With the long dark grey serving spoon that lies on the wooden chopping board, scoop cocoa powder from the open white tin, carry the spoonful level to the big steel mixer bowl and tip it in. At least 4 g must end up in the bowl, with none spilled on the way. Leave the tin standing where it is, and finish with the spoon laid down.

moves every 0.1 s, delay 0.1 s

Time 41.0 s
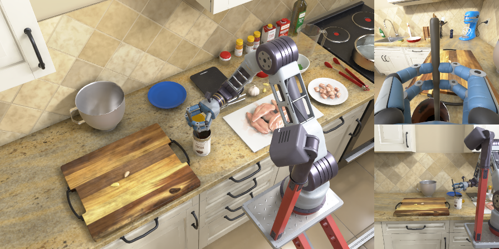C549 R499785493428523434433505574005t518489629i518510629m482510628r482489628e572692490

R499504495505500493500
R500504495504500495500
R502502496502500497500
R505496499499500501500
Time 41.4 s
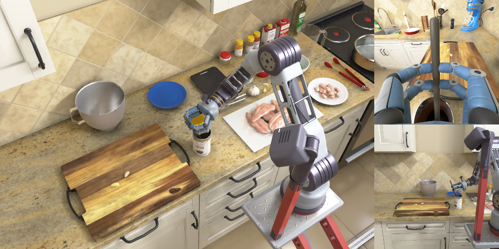C549 R499787490431533436434507575005t518489629i518510629m482510628r482489628e572689486

R507490500496500506500
R508487500494500510500
R508487499493500512500
R509491500493500512500
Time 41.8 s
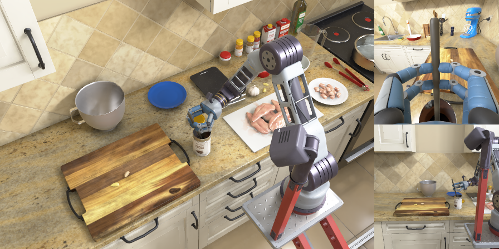C549 R502782490428522434433504574005t518489629i518510629m482510628r482489628e574689487

R509497501493500511500
R507503502494500509500
R504506501496500506500
R501506500
